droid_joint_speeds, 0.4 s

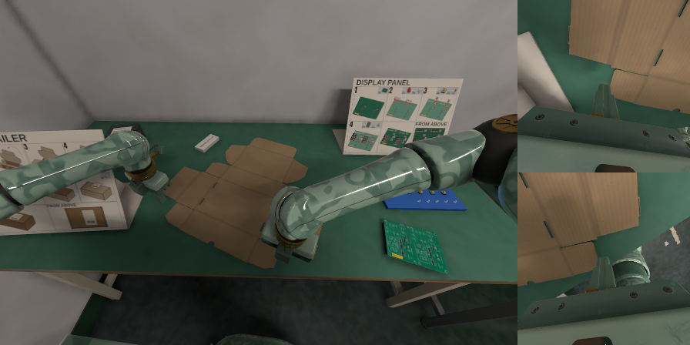R joints 99 15 -118 118 99 -77 145, 338 -37 853, 0 1 -100, -31 -95 -1, 0. L joints 64 61 -69 99 104 -101 49, 469 353 854, 0 0 -100, -32 -95 0, 0. Torso joints 313. Base. Camera 154 9 1349, 68 7 -73, 11 -99 0

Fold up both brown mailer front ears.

[-0.24, -0.02, -0.10, -0.17, -0.26, 0.09, -0.08, 1.00, -0.18, -0.10, -0.02, -0.18, -0.24, 0.25, -0.16, 1.00, 0.000, 0.000, 0.000, 0.000]
